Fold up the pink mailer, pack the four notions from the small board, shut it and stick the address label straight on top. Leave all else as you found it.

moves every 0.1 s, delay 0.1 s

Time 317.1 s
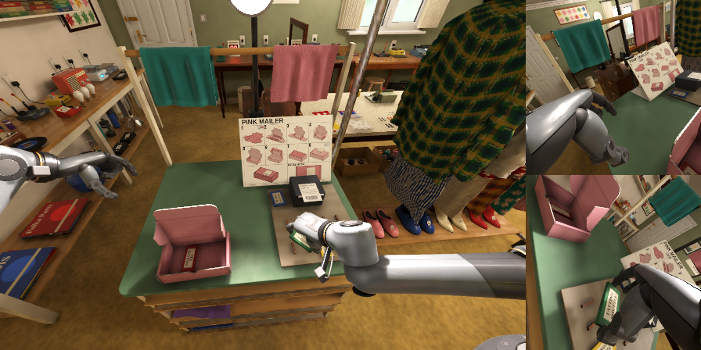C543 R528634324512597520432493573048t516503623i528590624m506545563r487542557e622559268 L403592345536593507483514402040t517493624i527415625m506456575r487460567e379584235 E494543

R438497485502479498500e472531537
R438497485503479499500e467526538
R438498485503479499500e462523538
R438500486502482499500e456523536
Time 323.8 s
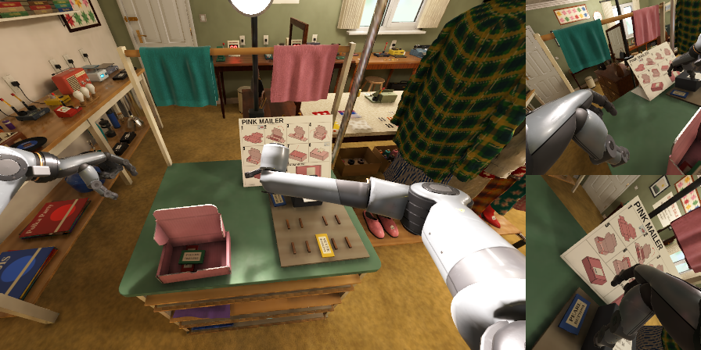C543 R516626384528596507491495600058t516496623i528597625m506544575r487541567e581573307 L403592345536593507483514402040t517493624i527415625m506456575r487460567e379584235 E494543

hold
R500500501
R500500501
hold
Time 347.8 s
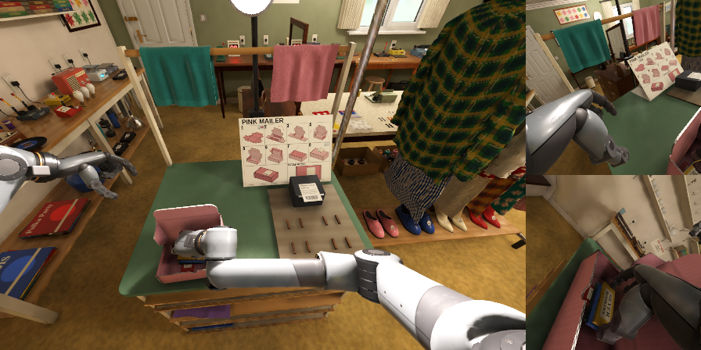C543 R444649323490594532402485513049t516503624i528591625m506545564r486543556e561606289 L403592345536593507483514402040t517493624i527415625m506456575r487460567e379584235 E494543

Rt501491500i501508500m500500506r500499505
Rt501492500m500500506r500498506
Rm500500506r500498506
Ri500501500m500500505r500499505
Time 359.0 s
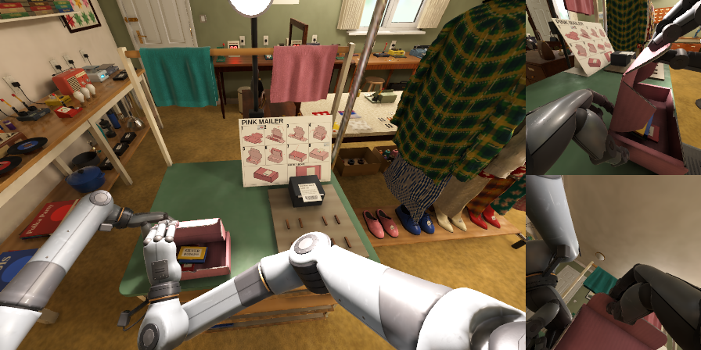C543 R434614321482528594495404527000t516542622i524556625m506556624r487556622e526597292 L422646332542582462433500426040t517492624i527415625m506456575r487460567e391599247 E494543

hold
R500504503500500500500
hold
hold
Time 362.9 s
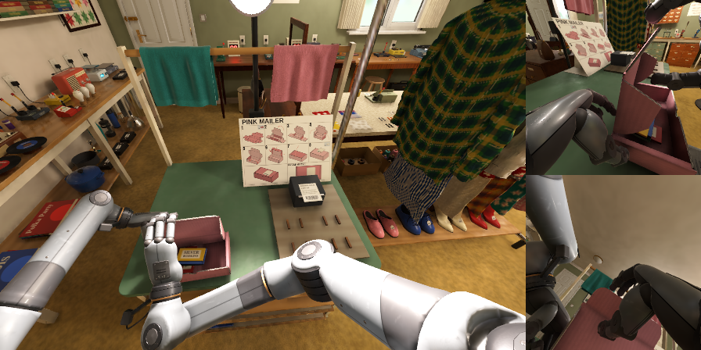C543 R435613322481528594495404528059t517509623i527584625m506585624r484584621e529600290 L422646332542582462433500426040t517492624i527415625m506456575r487460567e391599246 E494543

R501492502479497497500e513498508
R500492502478497497500
R500491502479497496500
R501492502479497496500
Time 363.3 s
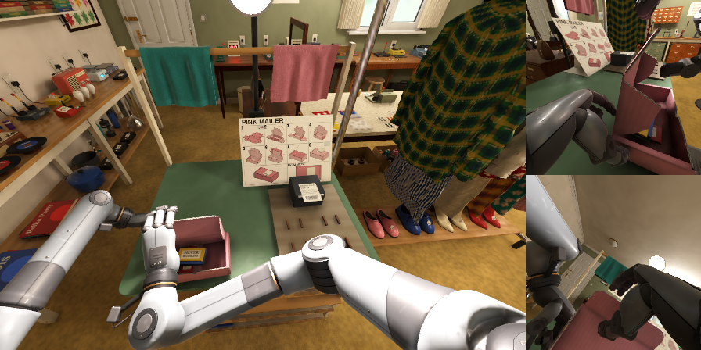C543 R435611322479555581489416554059t517509623i527584625m506585624r484584621e534599293 L422646332542582462433500426040t517492624i527415625m506456575r487460567e391599246 E494543

R500492503478497497500
R500492503478497497500e503500500
R500492503479496496500e500499501
R500492505480497496500e498500500
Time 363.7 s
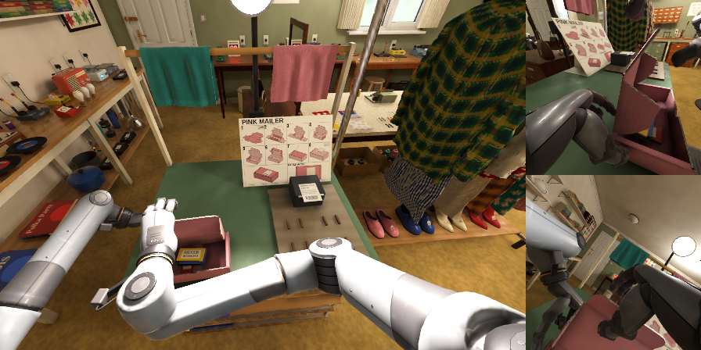C543 R435609322480579557482439577059t517509623i527584625m506585624r484584621e537600293 L422646332542582462433500426040t517492624i527415625m506456575r487460567e391599246 E494543

R499488509484498497500e495498501
R499481516492499499500e495493505
R499477519e496490508
R499479519
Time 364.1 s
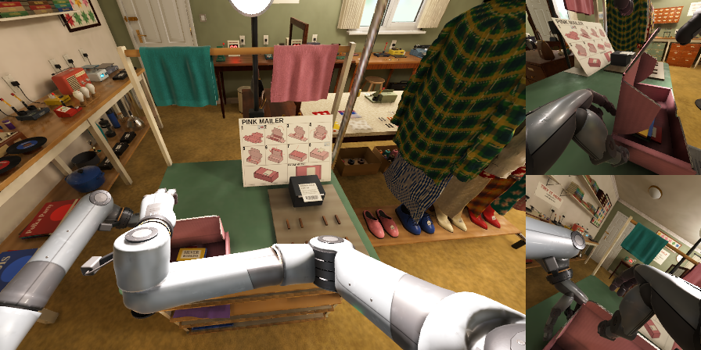C543 R434603326481591537477459588059t517509623i527584625m506585624r484584621e535599294 L422646332542582462433500426040t517492624i527415625m506456575r487460567e391599246 E494543

R499484514
R499492507500500500500
hold
hold
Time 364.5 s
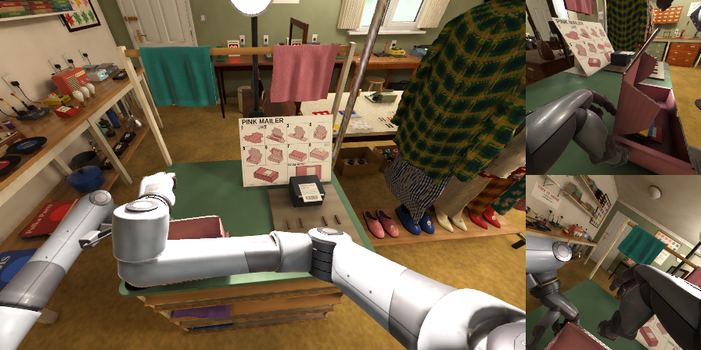C543 R434597332481591537477459588059t517509623i527584625m506585624r484584621e534596296 L422646332542582462433500426040t517492624i527415625m506456575r487460567e391599246 E494543

hold
R500504495500498500500 L499500496500499500500
R498509492500497500500 L498500493
R498511495
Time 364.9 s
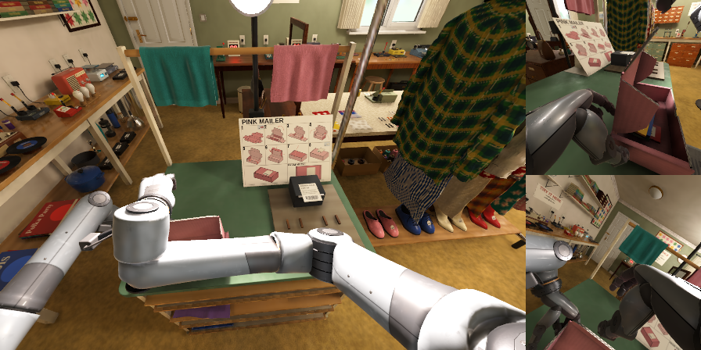C543 R434598330481591537475459588059t517509623i527584625m506585624r484584621e534596296 L422646331543582462433500425040t517492624i527415625m506456575r487460567e391599245 E494543

R499512500500499500500
R501513496501499500500 L500500500
R503512488
R503508486501500501500
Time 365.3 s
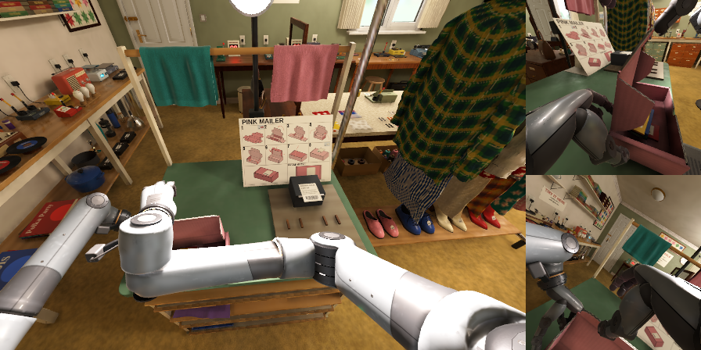C543 R433603328480591537473458587059t517509623i527584625m506585624r484584621e536598295 L421646330543582462434500425040t517492624i527415625m506456575r487460567e391599244 E494543

R502505489
R501503495
hold
R500500500
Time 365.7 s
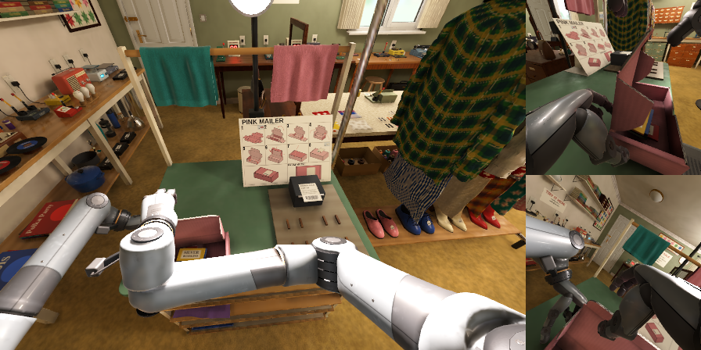C543 R434605325479590538474458587059t517509623i527584625m506585624r484584621e537600293 L421646330543582462434500425040t517492624i527415625m506456575r487460567e390599244 E494543

hold
hold
hold
R499491505
R499484510499501499500e494491506
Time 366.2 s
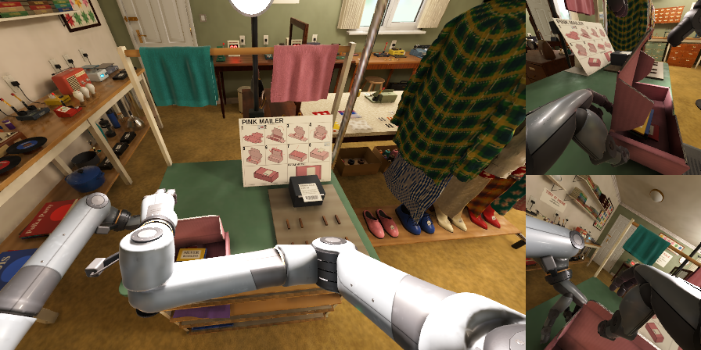C543 R434605325479590538474458587059t517509623i527584625m506585624r484584621e537600293 L421646330543582462434500425040t517492624i527415625m506456575r487460567e390599244 E494543

R498487512e495491507
R498495513499500500500
R499501509
R500505505
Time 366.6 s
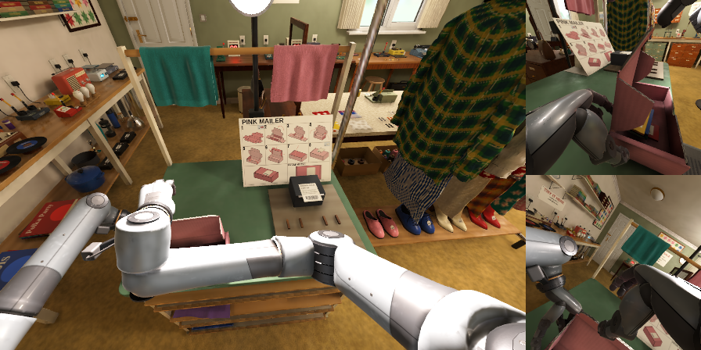C543 R433600329480591537474459587059t517509623i527584625m506585624r484584621e535597296 L422646330543582462434500425040t517492624i527415625m506456575r487460567e391599244 E494543

R500507502
R500506501
R500505501
Rt499499500
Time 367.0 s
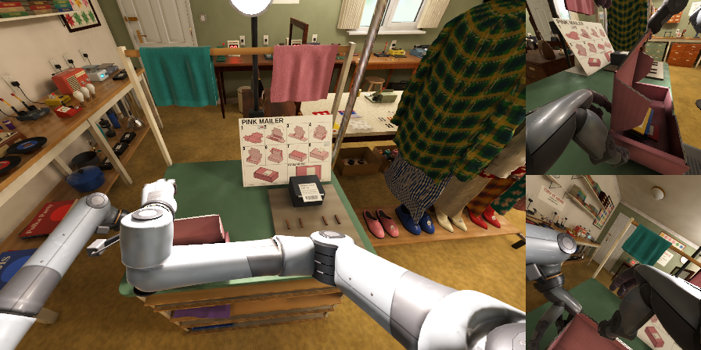C543 R433602331480591536474459588058t517510623i527584625m506585624r484584621e535598296 L421646330543582462434500425040t517492624i527415625m506456575r487460567e390599244 E494543

hold
Rt499498501
R501503500 Li500501501
R502506494501500500500
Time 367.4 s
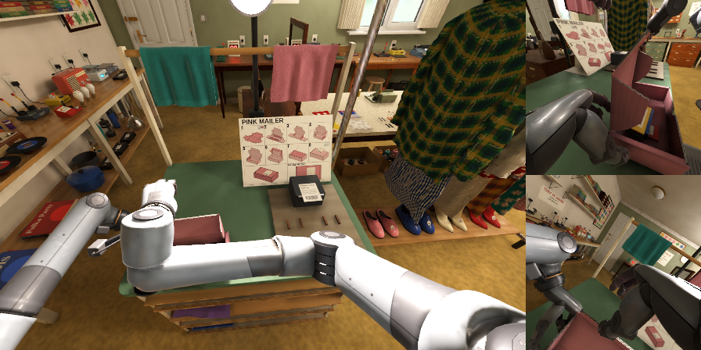C543 R433602331480591536474459588058t517510623i527584625m506585624r484584621e535598295 L421646330543582462434500425040t517492624i527415625m506456575r487460567e390599244 E494543

R502509488t500498500
R503511485502500500500
R503512484t500497500
R502512485t500498500
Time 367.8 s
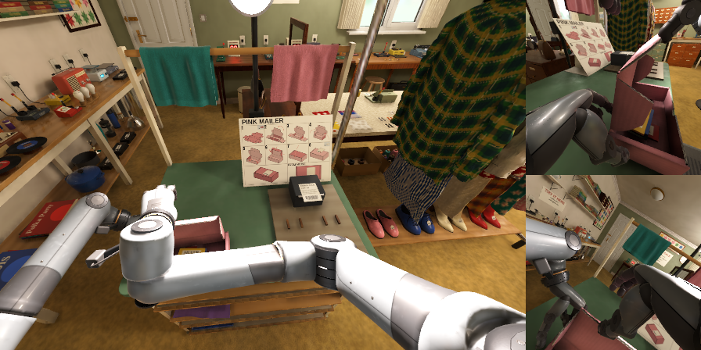C543 R434605326480591537474458587059t517509624i527584625m506585624r484584621e536600294 L421646330543582462434500425040t517492624i527415626m506456575r487460567e390599244 E494543

R502511486t500501500 Li500500499
R502513487
R502514488e504503497
R502515489
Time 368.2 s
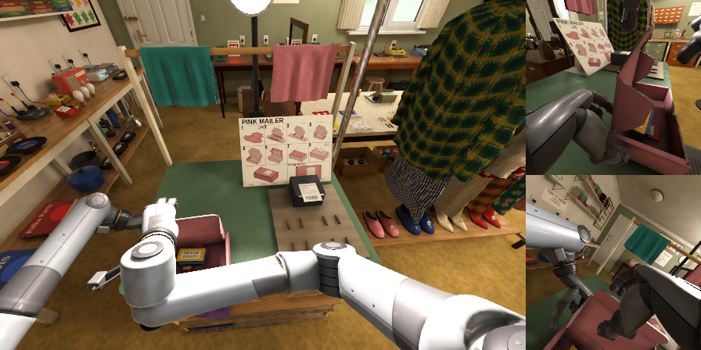C543 R435610320479590538474458587060t517508624i527584625m506585624r484584621e538602291 L421646330543582462434500425040t517492624i527415625m506456575r487460567e390599244 E494543

R502515491
R501517492
R501517493 L500500500
R501518493
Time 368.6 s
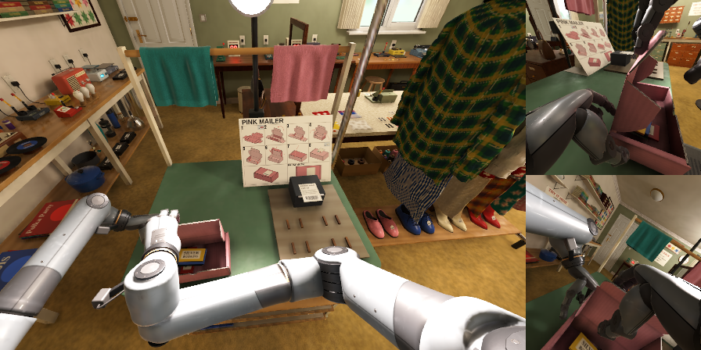C543 R435617316479590538474457587060t517509624i527586625m506585624r484584621e539604290 L421646330543582462434500425040t517492624i527415625m506456575r487460567e390599244 E494543

R501518494i500498500
R501519496
R501519498e503502499
R500517500499500500500i500497500
